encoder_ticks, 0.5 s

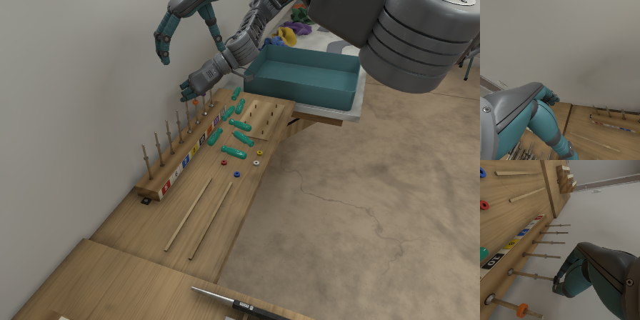R joints 11 57 -46 129 -11 -66 14, 480 -269 174, 48 -58 -65, 78 63 1, 5, tips 14 34 125, 15 63 126, 6 44 68, -10 41 60. L joints 91 23 -78 108 58 -96 79, 514 -7 422, 0 0 -100, -100 0 0, 96, tips 15 12 123, 21 -106 124, 4 -106 125, -13 -107 122. Torso joints 617. Base. Camera 669 602 667, -30 -70 -65, -92 39 0
2177,2697,1520,3512,1922,1301,2208,5,14,34,125,15,63,126,6,44,68,-10,41,60,3085,2311,1162,3272,2705,952,2947,96,15,12,123,21,-106,124,4,-106,125,-13,-107,122,617,0,0,2048

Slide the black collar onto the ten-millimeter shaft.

2165,2680,1507,3486,1882,1313,2218,0,15,43,123,16,55,124,6,44,68,-10,41,61,3085,2311,1162,3272,2705,952,2948,96,15,12,123,21,-106,124,4,-106,125,-13,-107,122,617,0,0,2048
